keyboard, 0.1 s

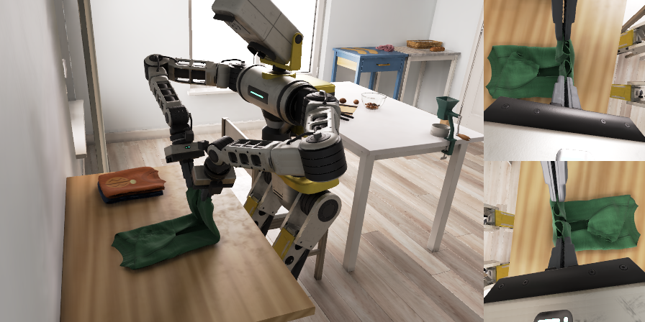R -135 570 1109, 24 87 -44, -79 -9 -61, 4. L -84 570 1029, -24 86 44, 94 9 34, 4. Base. Camera 710, 1 41 91, 100 -3 0

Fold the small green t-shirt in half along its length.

R> x2 L> x2
